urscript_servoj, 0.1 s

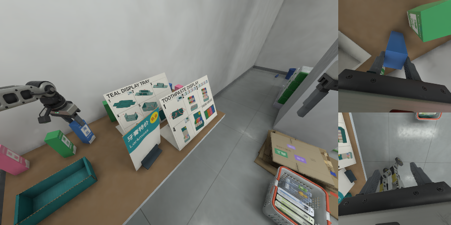R joints 125 82 -98 113 -75 113 -117, 331 -387 1168, 0 0 -100, -50 -86 0, 75. L joints 91 59 -108 63 -81 67 -6, 530 470 945, 14 -2 -99, 14 99 0, 46. Torso joints 473. Base. Head 0 40. Camera 125 0 1356, 77 0 -64, 0 -100 0
servoj([2.1890, 1.4374, -1.7097, 1.9639, -1.3007, 1.9732, -2.0364]) # right
rq_move(81) # right
servoj([1.5882, 1.0249, -1.8855, 1.0915, -1.4061, 1.1691, -0.1017]) # left
rq_move(148) # left
set_torso([0.473])
set_base([0.000, 0.000, 0.0000])
set_head([0.0000, 0.6992])

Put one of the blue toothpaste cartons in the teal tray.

servoj([2.1891, 1.4384, -1.7096, 1.9642, -1.3010, 1.9733, -2.0371]) # right
servoj([1.6496, 1.0668, -1.8769, 1.1644, -1.4283, 1.2276, -0.0860]) # left
rq_move(160) # left
set_base([0.000, 0.000, 0.0004])
